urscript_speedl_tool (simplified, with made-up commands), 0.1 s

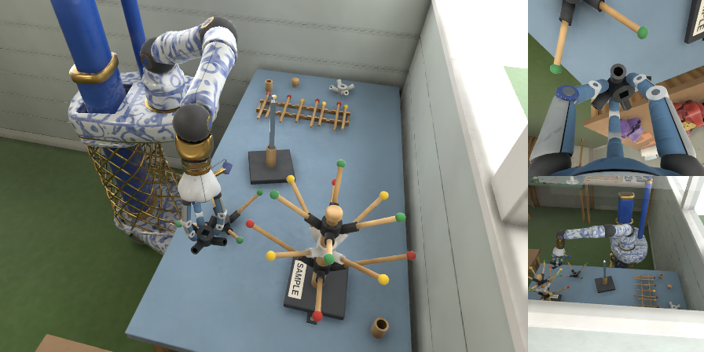R -131 671 499, 1 96 -28, 40 -26 -88, 35, tips 0 -21 146, 26 11 154, -25 10 153. Base. Camera 819, 1 71 70, 100 -1 0

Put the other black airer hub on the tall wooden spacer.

speedl(in_tool([0.180, -0.095, -0.161, 0.19, 0.40, -1.30]), a=5)
rq_move(219)
set_thumb([0.000, 0.000, 0.000])
set_index([0.000, 0.000, 0.000])
set_middle([0.000, 0.000, 0.000])
set_base([0.000, 0.000, 0.00])
